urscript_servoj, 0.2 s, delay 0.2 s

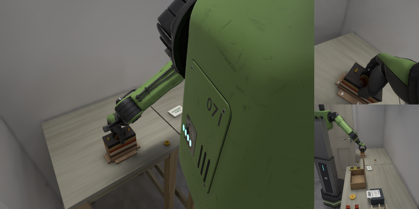R joints -42 52 119 -73 104, 254 -439 108, 2 0 -100, 41 -91 0, 58, tips 15 7 124, 20 80 125, 4 79 125, -12 79 122. Torso joints 907. Base. Camera 191 117 686, -14 -77 -62, -98 20 -2
servoj([-0.7301, 0.9152, 2.0793, -1.2688, 1.8127])
rq_move(101)
set_thumb([0.015, 0.007, 0.124])
set_index([0.020, 0.080, 0.125])
set_middle([0.004, 0.079, 0.125])
set_ring([-0.012, 0.079, 0.122])
set_torso([0.907])
set_base([0.000, 0.000, 0.0000])

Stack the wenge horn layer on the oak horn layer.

servoj([-0.7305, 0.9142, 2.0789, -1.2670, 1.8111])
rq_move(44)
set_thumb([0.015, -0.002, 0.124])
set_index([0.020, 0.093, 0.125])
set_middle([0.004, 0.093, 0.125])
set_ring([-0.012, 0.094, 0.122])
set_base([0.000, 0.000, 0.0001])
